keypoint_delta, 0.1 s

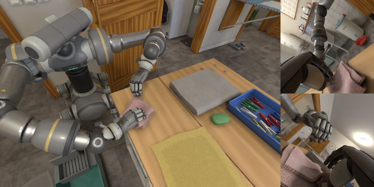R -10 514 328, 57 67 48, 52 -74 43, 32, tips 13 17 104, 17 61 105, 3 61 105, -11 62 102, -23 64 92. L -17 471 424, 4 91 -41, 66 28 70, 1, tips 12 -32 104, 17 -46 106, 4 -46 105, -11 -47 102, -23 -49 92. Camera 563, 0 74 67, 100 0 0

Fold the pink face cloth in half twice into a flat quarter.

R485500518504503490512496490t500500500i500500500m500499500r500500500l500500500 L500500500503501503497499497t500500500m500500500
